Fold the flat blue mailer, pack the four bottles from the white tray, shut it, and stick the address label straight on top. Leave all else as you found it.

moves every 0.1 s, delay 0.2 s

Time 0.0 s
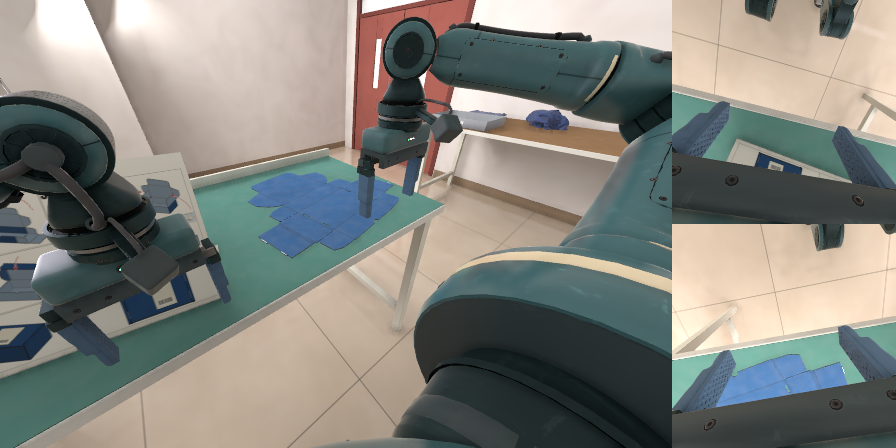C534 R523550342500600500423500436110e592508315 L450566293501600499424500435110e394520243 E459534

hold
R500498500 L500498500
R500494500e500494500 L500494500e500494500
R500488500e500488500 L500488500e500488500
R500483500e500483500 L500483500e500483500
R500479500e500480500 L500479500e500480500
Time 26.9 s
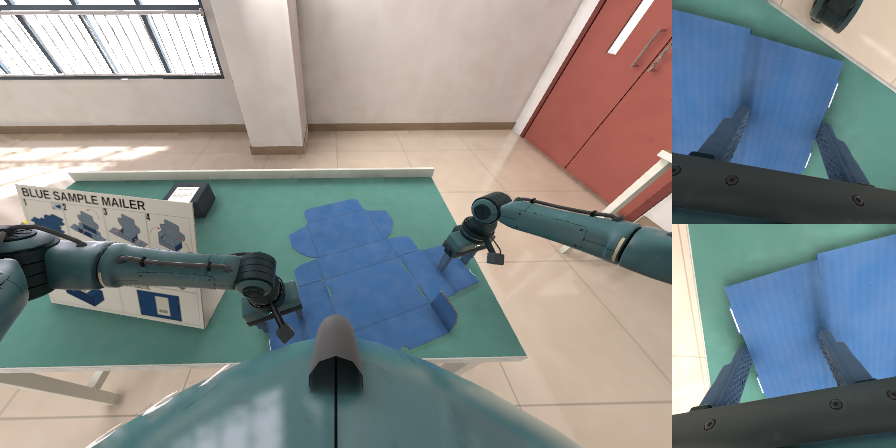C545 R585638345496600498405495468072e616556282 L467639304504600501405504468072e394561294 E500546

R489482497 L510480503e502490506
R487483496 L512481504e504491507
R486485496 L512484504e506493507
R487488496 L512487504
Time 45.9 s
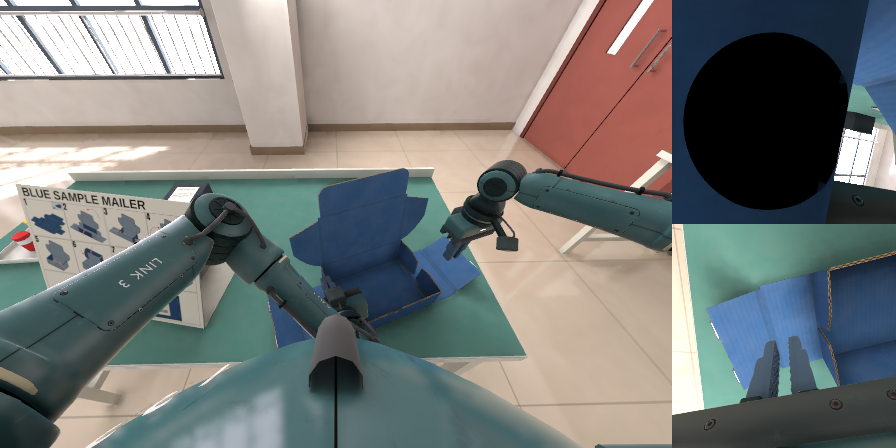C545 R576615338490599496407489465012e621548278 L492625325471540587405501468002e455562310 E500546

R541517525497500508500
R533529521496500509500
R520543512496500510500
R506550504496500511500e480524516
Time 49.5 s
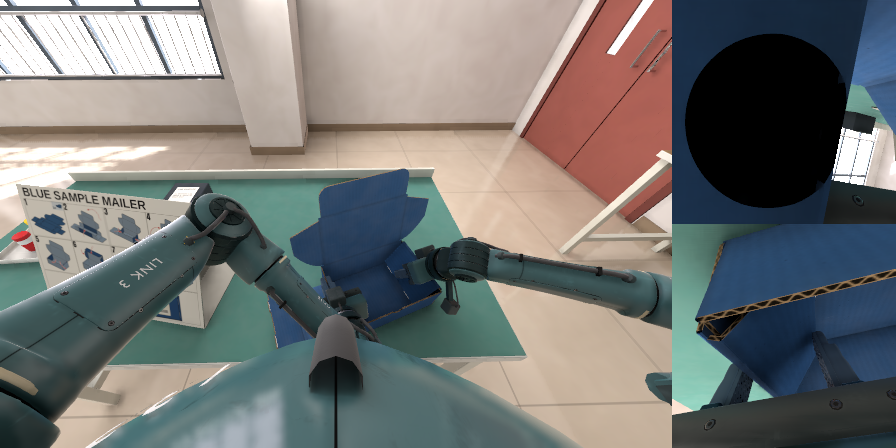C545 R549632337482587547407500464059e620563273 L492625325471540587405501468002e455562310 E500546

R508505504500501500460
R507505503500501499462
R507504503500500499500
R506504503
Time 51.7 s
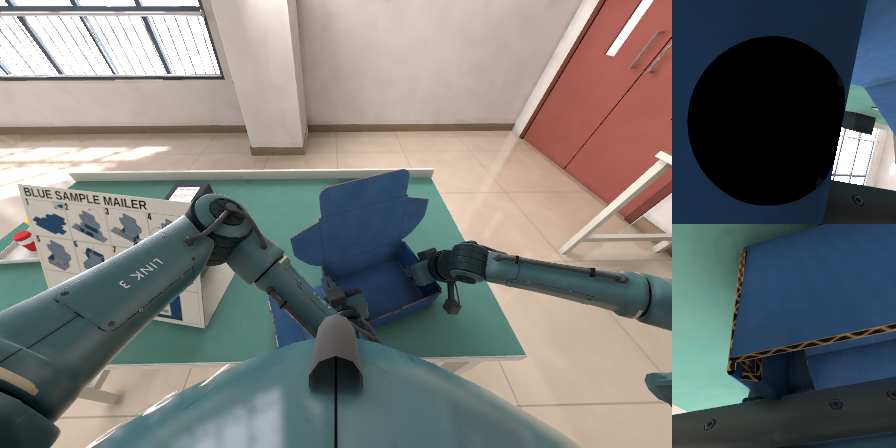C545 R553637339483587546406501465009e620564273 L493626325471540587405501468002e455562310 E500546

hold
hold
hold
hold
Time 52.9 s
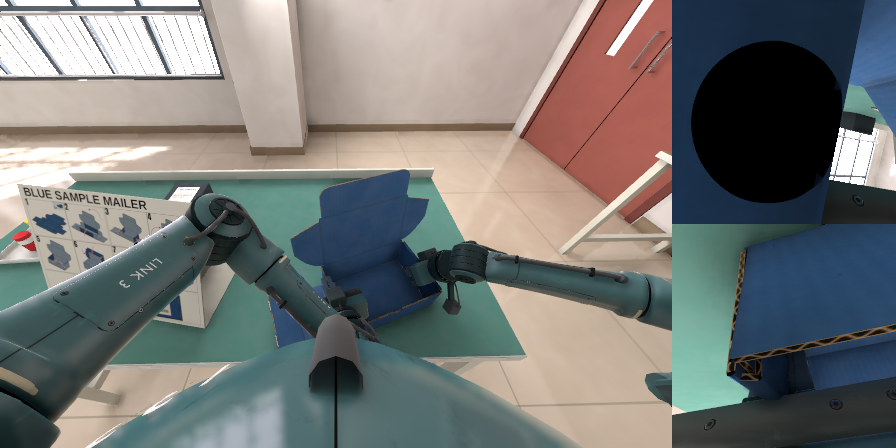C545 R553637339483587546406501465009e620564273 L493626325472540587405501468002e455562310 E500546

R499504503501497501495 L502504494488499497500
L504498487478498493500e479489506
L505492484474498491500e473485507
L506490483472499490500e469487505
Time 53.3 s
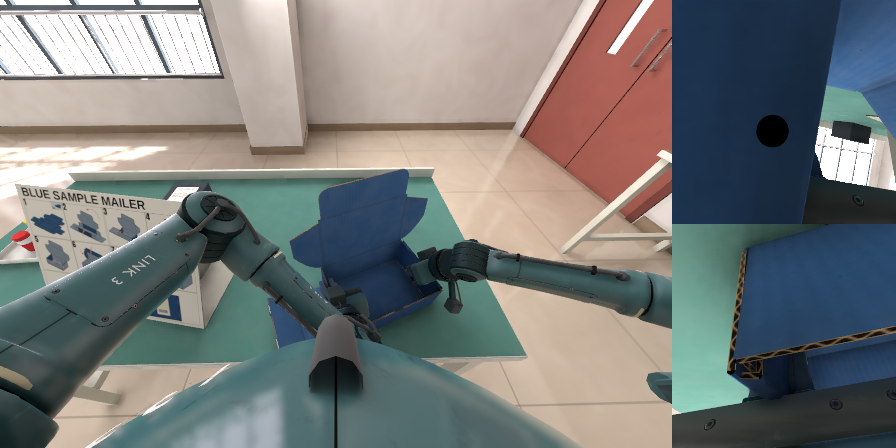C545 R553637338482587545407500462009e620563273 L493626322473552581405501468012e452561310 E500546

R500503501 L506490482471499489500e468491502
L507489481471498489500e469494500
L507489481471498489500e471498498
L508488481471499489500e473499497
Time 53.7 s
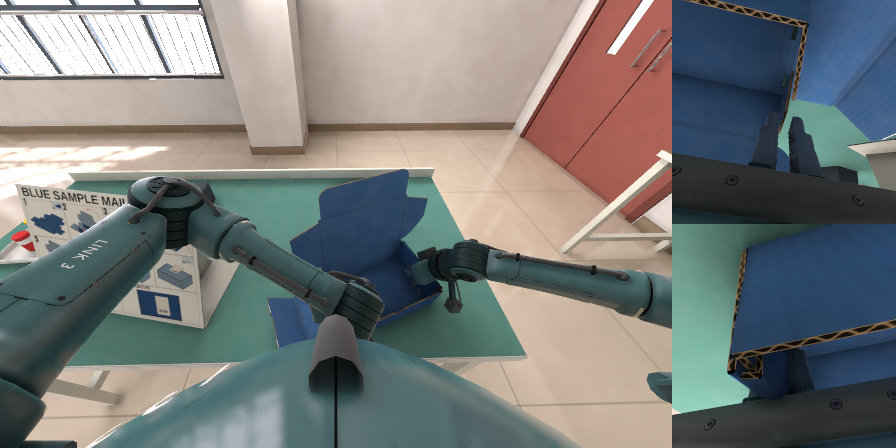C545 R553637338482587545407500462009e620563273 L496621313483587546407501465012e437555312 E500546

L507487480471499489500
L503488480473499489500
L482495484485499491500
L458502487497500493500
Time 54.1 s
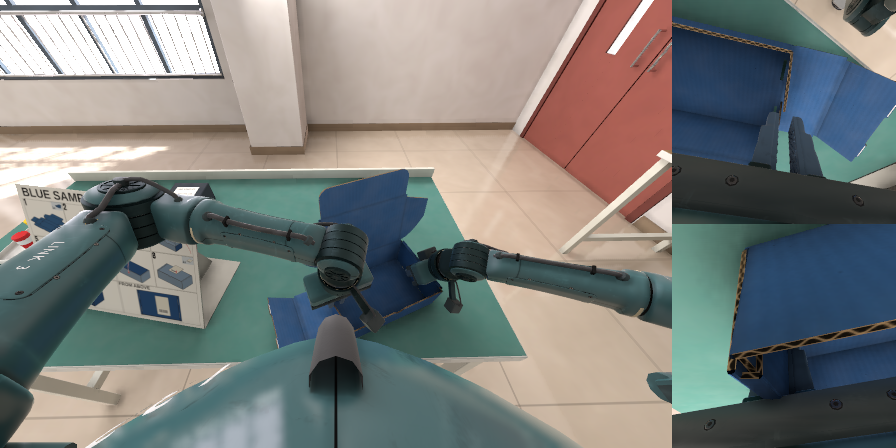C545 R553637338482587545407500462009e620563273 L498615305497599510407501463012e428555311 E500546

L446505488502500493500
L445506488503500493500
L446506488503500493500
L447507489503500493500e439488443
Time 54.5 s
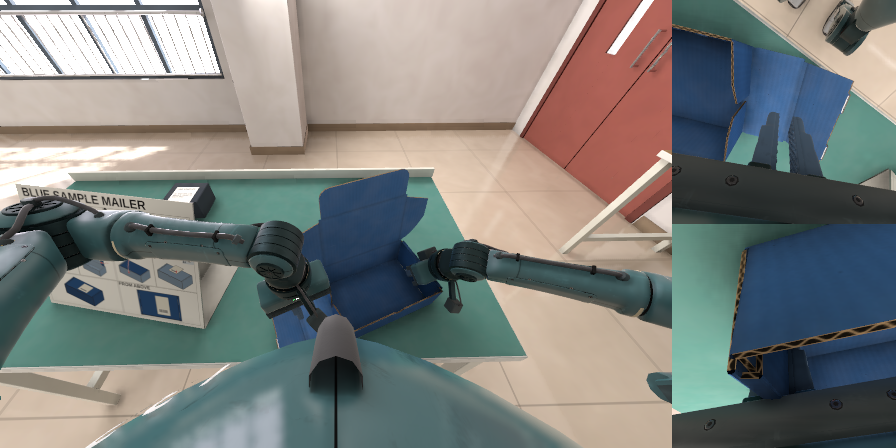C545 R553637338482587545407500462009e620563273 L481615299509600504408510462012e405557303 E500546

L453517490503500493500
L462528492503500491500
L476542495504500490500
L491548499505500490500
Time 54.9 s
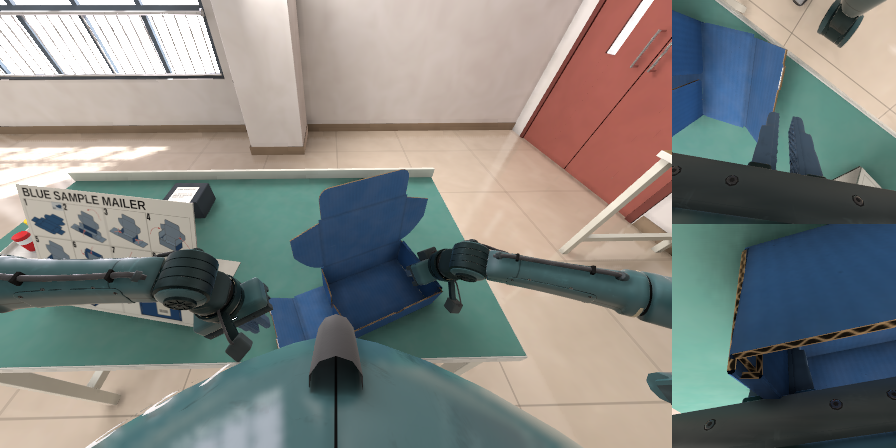C545 R553637339482587545407500462009e620563273 L458623294523597509410524463012e374554272 E500546

L512535505505500489500
L528515512505500487500
L531500514506500486500
L526494511506500487500
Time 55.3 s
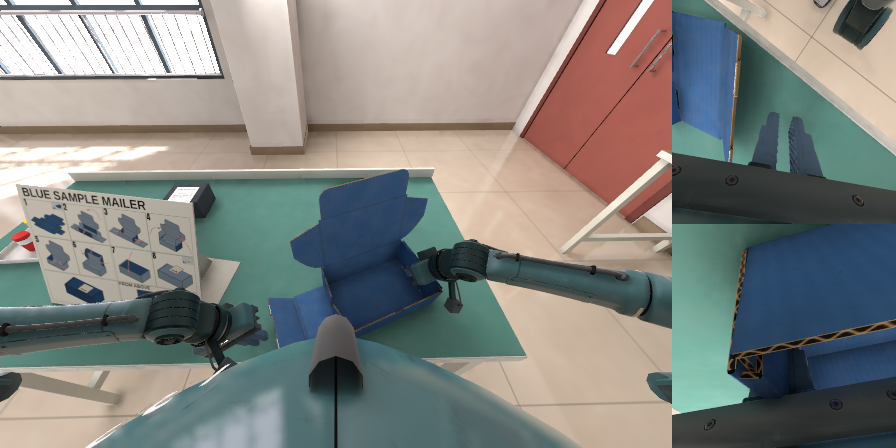C545 R553637338482587545407500462009e620563273 L461637296539591516416542466012e373559267 E500546

L515495506503500491500
hold
L500500501
hold
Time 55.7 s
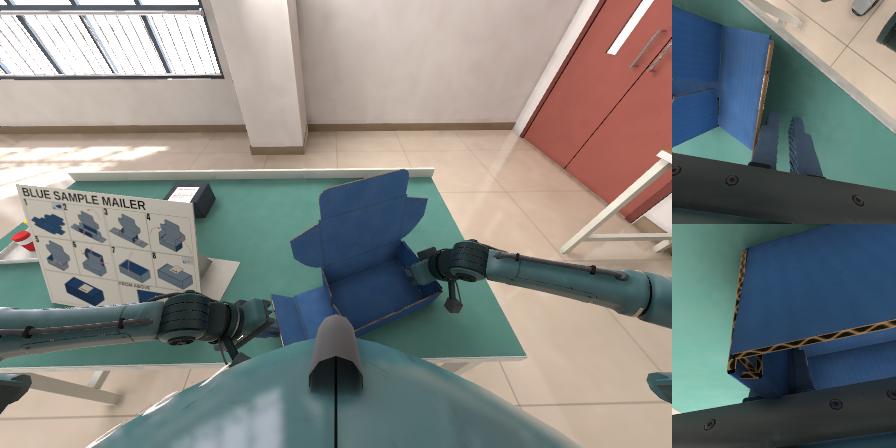C545 R553637339482587545407500462009e620563273 L468636299550584520422554468012e374561267 E500546

L501499501501500500540
L502496501501500498540
L504493501501500497540e497495500
L511486505502500495533
L519479508503500495500
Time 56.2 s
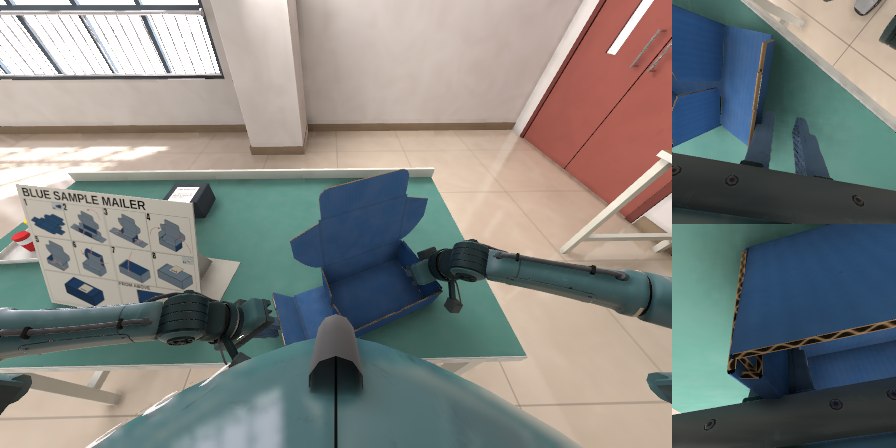C545 R553637339482587545407500462009e620563273 L469634299552583521423556469030e374561267 E500546

R500503501502500501500 L525477510503500497500
L527480512504500500500
L530485514506500502500
L532489515508500503500
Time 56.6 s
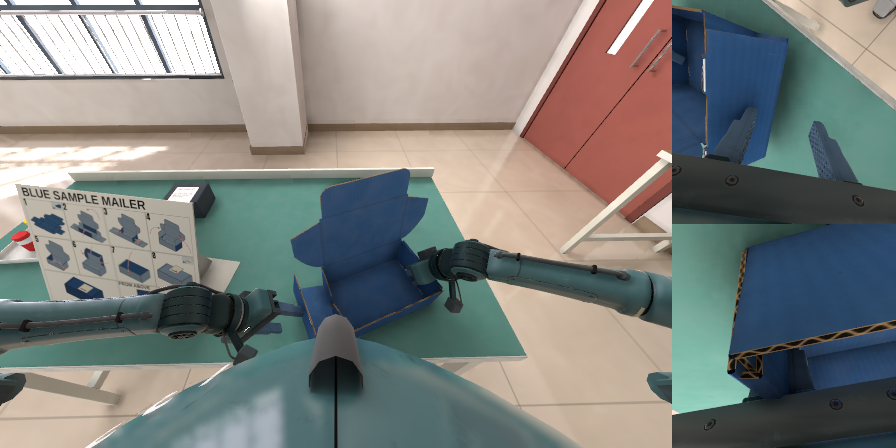C545 R553637339481587545407500462009e620563273 L477626302556579525426561471058e377562273 E500546

L532494515509500505500e531517531
L531498514509499509500
L528500513508498514500
L523501511506497518500
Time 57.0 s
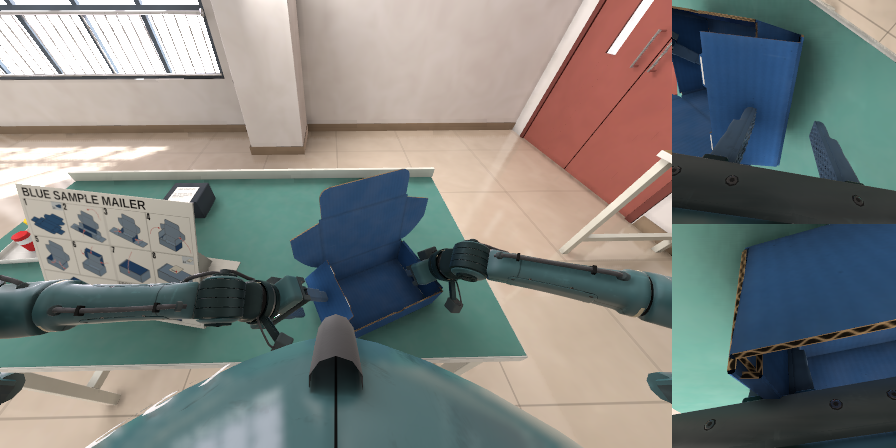C545 R553637339482587545408501462009e620563273 L489622308552579533424560477058e386568282 E500546

L517503511504495521500
L512507512503493522500
R499503500 L505513511503492523500e553502522
L499519508502491524500e550502516
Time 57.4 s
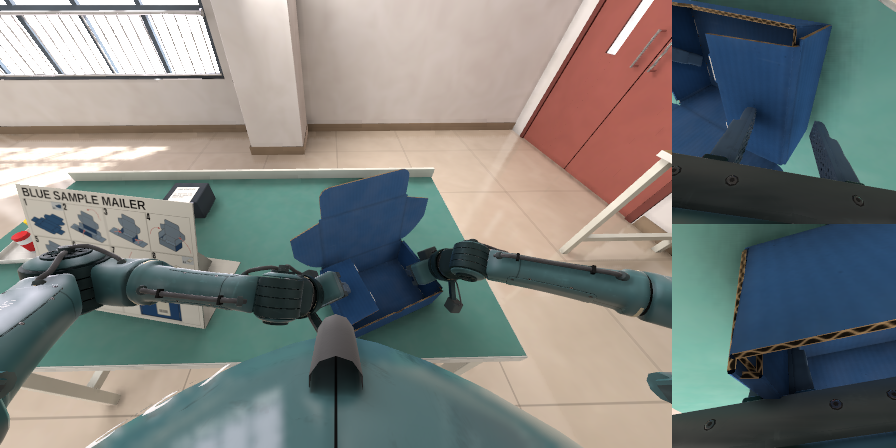C545 R553637339482587545407501462009e620563273 L499622313530585543412542479058e408574297 E500546

L495524504501490524500
L494524500499490521500
L496515499499493512500
hold
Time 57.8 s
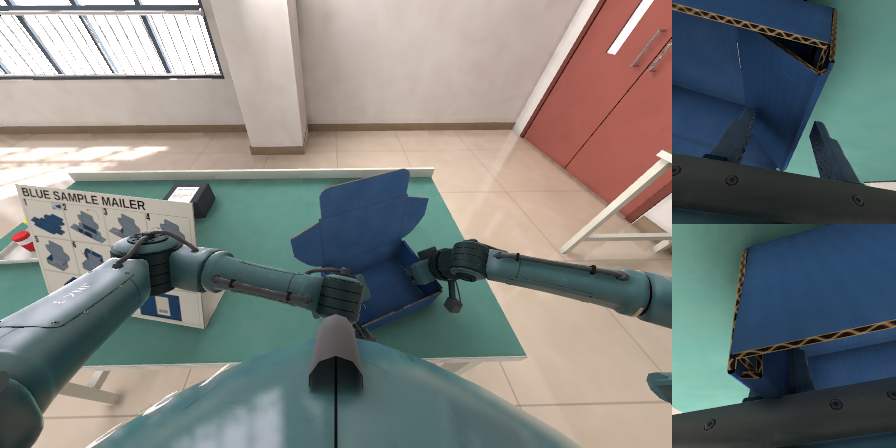C545 R553637339482587545407501463009e620563273 L499630316489587547406507466058e433577304 E500546

L499501500500500501500
hold
hold
L498502499500500500460
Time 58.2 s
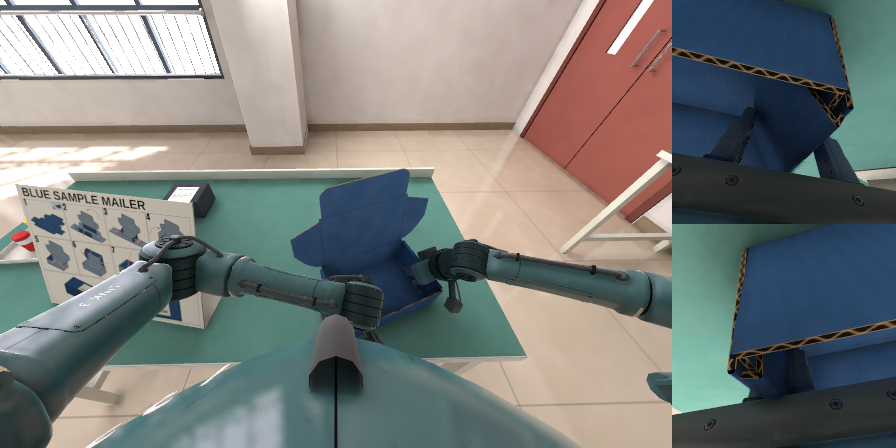C545 R553637339482587545407501463009e620563273 L498633316481586547407500462059e435578303 E500546

L495503498500500500460
L493504498500500500460
L494504498500500500460
L493505498
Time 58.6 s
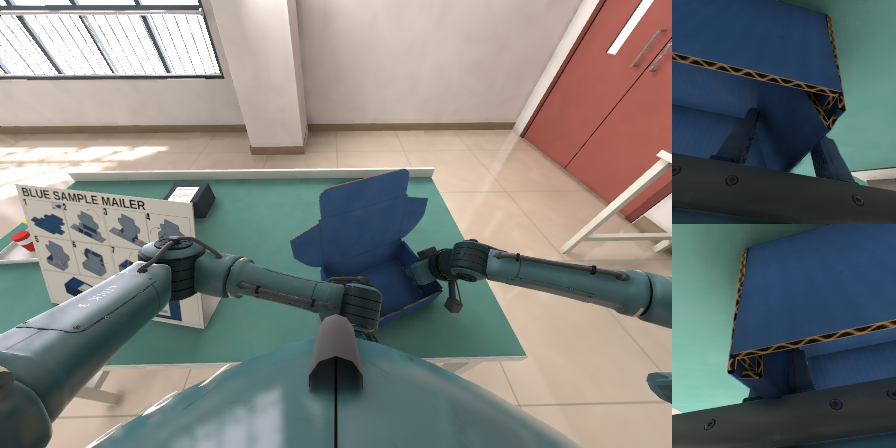C545 R553637339482587545407500462009e620563273 L497633315481586547407500462048e434578303 E500546

R502504501 L492505498
L493503498
hold
hold
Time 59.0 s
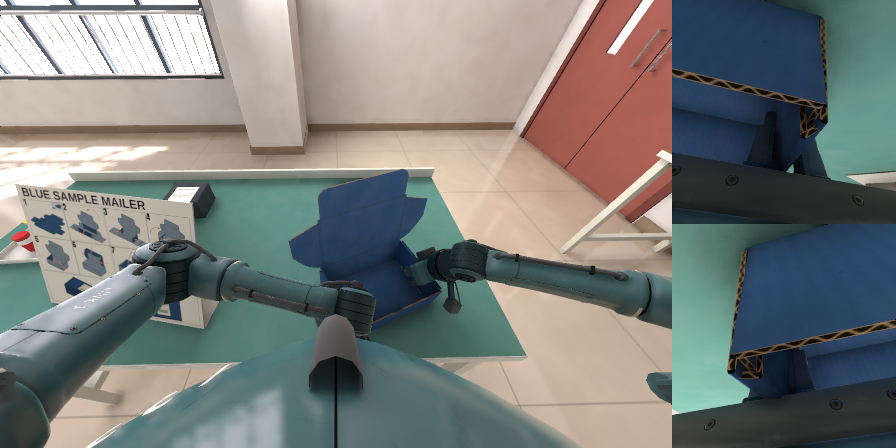C545 R552637338482587545408500462009e619564273 L496635315483586547407502463011e432579302 E500546

hold
L496501499
hold
hold
